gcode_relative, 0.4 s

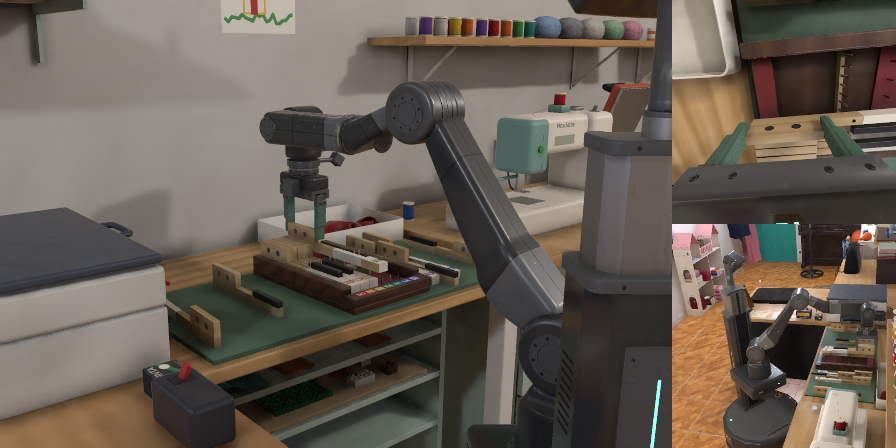R 554 416 102, 0 0 -100, -76 -65 0, 89. Base. Camera -905 351 469, 97 0 -24, 0 -100 0

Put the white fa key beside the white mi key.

G91 G1 X0.3 Y0.2 Z-9.5 A0.0 B0.0 C0.0 S76.2
